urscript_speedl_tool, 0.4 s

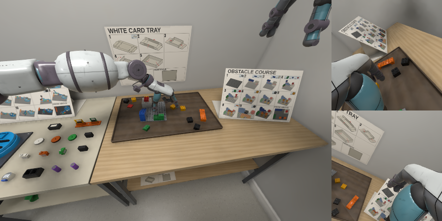R 310 38 346, 0 100 0, 3 0 100, 119, tips 21 -14 152, 30 130 154, 6 130 155. L 2 400 483, 8 100 1, -99 9 -15, 74, tips 21 7 154, 21 -122 155, 8 -54 93. Base. Head 2 41. Camera 505, 0 66 75, 100 0 0

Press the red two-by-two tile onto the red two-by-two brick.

speedl(in_tool([0.000, 0.000, 0.000, 0.00, 0.00, 0.00]), a=5) # right
rq_move(0) # right
set_thumb([0.000, 0.000, 0.000]) # right
set_index([0.000, 0.000, 0.000]) # right
set_middle([0.000, 0.000, 0.000]) # right
speedl(in_tool([-0.057, 0.075, -0.035, -0.02, -0.08, -0.90]), a=5) # left
rq_move(144) # left
set_thumb([0.000, -0.031, 0.002]) # left
set_index([-0.001, 0.033, 0.002]) # left
set_middle([0.000, 0.000, 0.000]) # left
set_base([0.000, 0.000, 0.000])
set_head([0.00, 0.00])
